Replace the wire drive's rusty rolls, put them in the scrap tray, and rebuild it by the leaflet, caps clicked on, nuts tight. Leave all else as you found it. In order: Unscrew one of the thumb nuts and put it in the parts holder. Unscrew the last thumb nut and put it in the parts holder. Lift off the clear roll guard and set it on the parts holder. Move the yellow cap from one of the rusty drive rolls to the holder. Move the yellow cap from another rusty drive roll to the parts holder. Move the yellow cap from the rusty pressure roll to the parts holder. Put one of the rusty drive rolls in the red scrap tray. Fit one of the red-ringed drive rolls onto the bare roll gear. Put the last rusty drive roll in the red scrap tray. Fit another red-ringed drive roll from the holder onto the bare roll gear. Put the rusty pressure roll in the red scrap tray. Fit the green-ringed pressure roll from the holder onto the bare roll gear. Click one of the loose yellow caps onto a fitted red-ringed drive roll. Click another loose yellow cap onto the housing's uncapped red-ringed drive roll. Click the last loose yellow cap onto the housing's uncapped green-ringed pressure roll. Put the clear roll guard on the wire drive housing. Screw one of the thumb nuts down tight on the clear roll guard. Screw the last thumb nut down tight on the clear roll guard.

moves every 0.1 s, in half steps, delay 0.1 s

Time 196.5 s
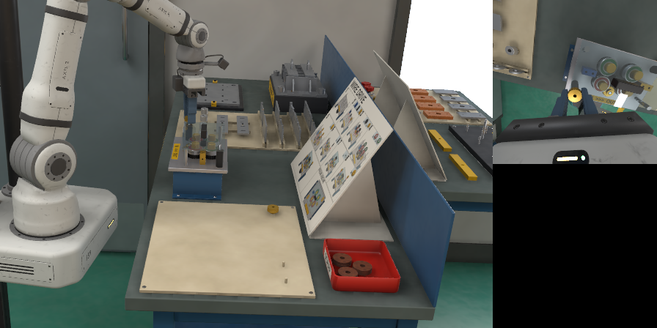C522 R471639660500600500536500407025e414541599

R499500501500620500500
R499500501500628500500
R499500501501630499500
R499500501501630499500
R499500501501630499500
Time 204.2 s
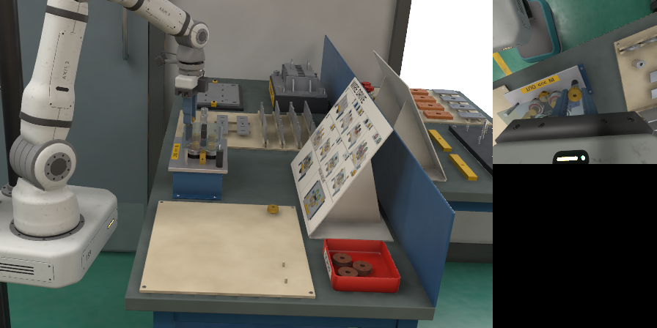C522 R471640660500600500536500593025e414541600

R499500501501628499500
R499500501501628499500
R499500501501626499500
R499500501501616499510
R500500500501574499500
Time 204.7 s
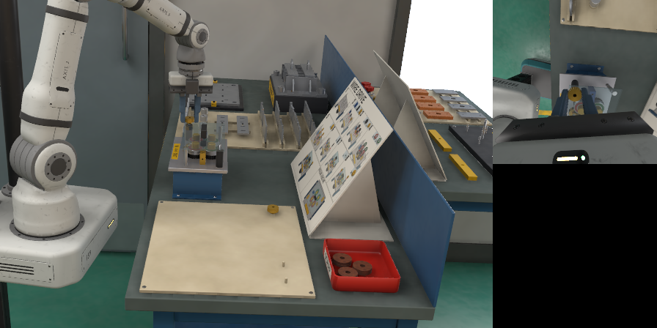C522 R471640660499600500600501509025e414541600

R500500500500530497500
hold
R499500501500492500500
R500500500500454500500
R501500501500410500500
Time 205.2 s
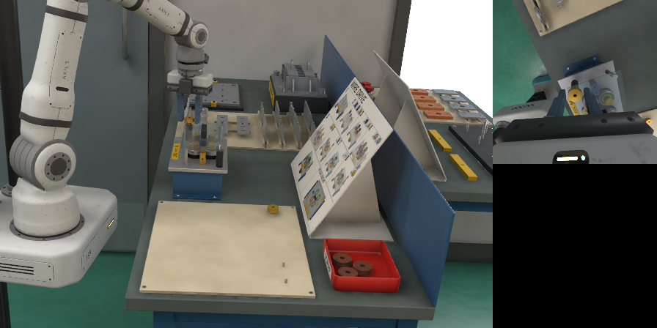C522 R471640660500600500598500478035e414541600

R500498500500382500500
R500498500499374501500
R500500500499372501500
R500500500499372501500
R500500500500372500500
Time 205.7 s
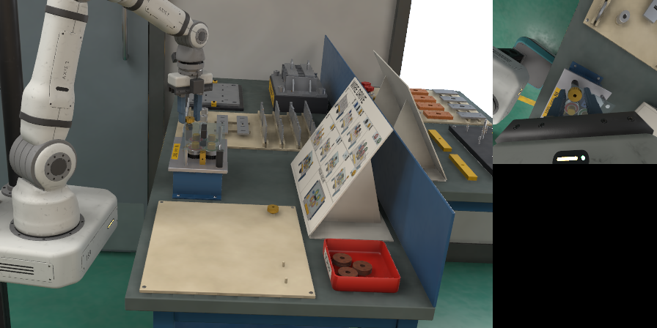C522 R471640660500600500575500566035e414541600

R500500500500370500500
R500500500499370501500
R500500500499372501500
R500500500499372501500
R500500500500372500500
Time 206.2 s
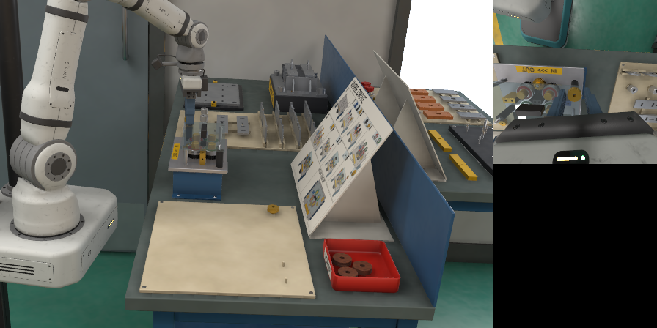C522 R471640660500600500472500596035e414541600

R500500500500372500500
R500500500499372501500
R500498500499372501500
R500500500500372500500
R499500499500372500500
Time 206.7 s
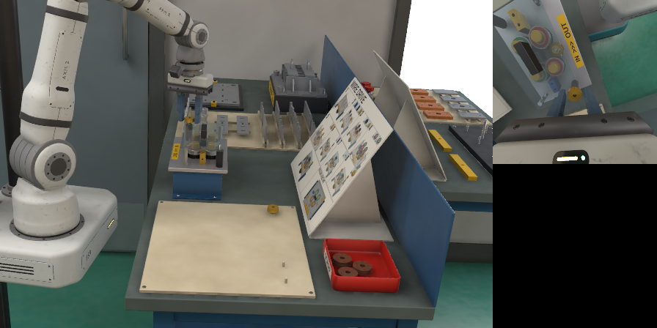C522 R471640660500600500401500517035e414541600

R499500499500370500500
R501498501499370501500
R501500499500372500500
R500500500500372500500
R499500499500372500500
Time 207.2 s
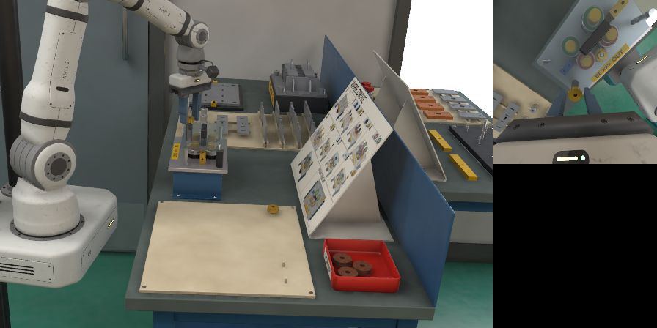C522 R471640660500600500442500418035e414541600

R500498500500374500500
R500500500500386500465
R500500500500426500500
hold
hold
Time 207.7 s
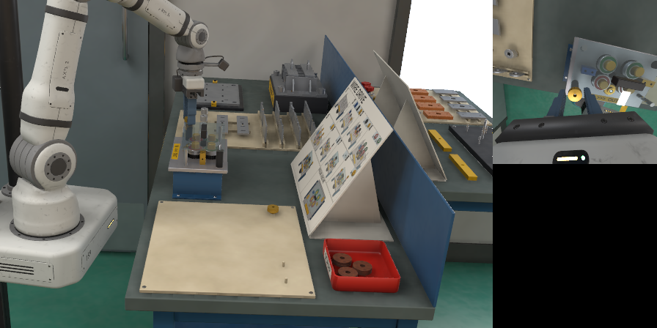C522 R471640660500600500535500406034e414541599

R500498500500500500500
hold
R500498500500508500500
R500498500500546500500
R500498500500590500500
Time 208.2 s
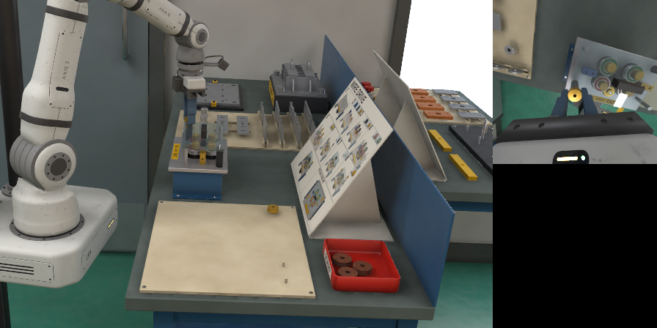C522 R471640660500600500536500407025e414541599

R500498500500618500500
R500500500501626499500
R500500500501628499500
R500500500500628500500
R500498500500630500500
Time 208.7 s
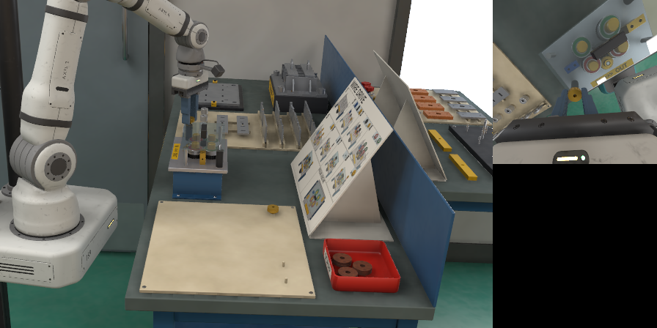C522 R471640660500600500445500417025e414541599

R500498500501630499500
R500498500501628499500
R500500500501628499500
R500500500501628499500
R500500500501628499500
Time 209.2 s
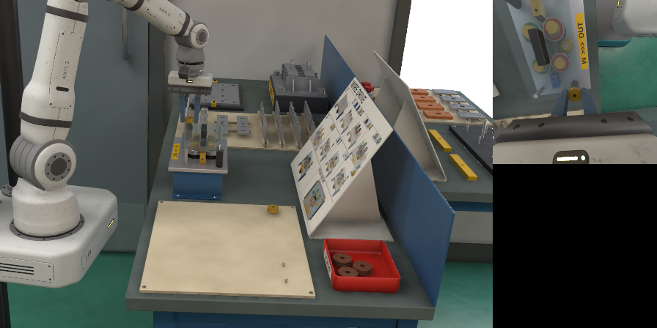C522 R471640660500600500401500514025e414541600

R500500500501628499500
R500500500500630500500
R500500500500630500500
R500500500500628500500
R500500500500628500500
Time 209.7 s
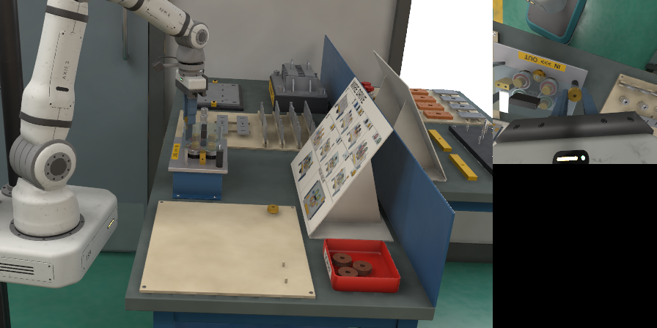C522 R471640660500600500470500595025e414541600

R500500500500628497500
R500500500500628497500
R500500500500628500500
R500500500500626500500
R500500500501622499500
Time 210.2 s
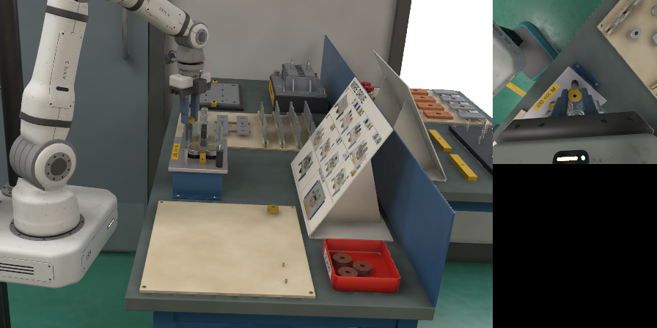C522 R471640660500600500572500569025e414541600

R500500500501608499500
R500500500501592499500
R500500500500570500500
R500498500500550500500
R500498500500528500500
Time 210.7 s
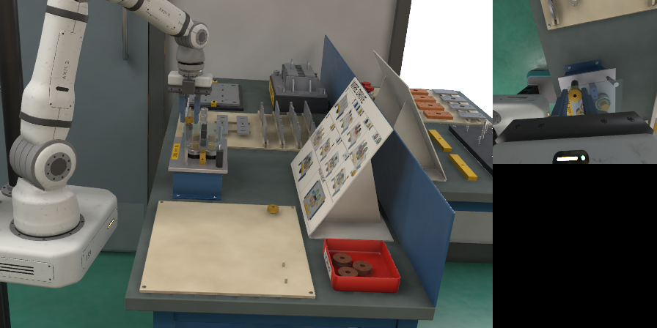C522 R471640660500600500600500491025e414541600

hold
hold
R500500500500516500500
R500500500500526500500
R500500500500522500500
